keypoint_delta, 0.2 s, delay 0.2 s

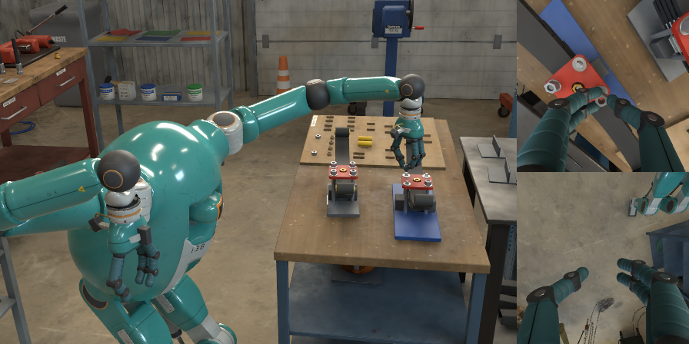R -251 653 949, 0 100 0, 42 0 91, 40, tips 0 -29 145, 12 28 146, -12 28 146. L 409 742 1662, 0 100 0, -65 0 76, 7, tips 0 13 145, 12 -9 147, -12 -12 146. Base. Camera 886, -1 41 91, 100 4 0

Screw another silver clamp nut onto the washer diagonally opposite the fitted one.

R500500500498500496502500504t500500500i500500500m500500500 L500506500505501494496501504t500492497i500506498m500508497 B500500500
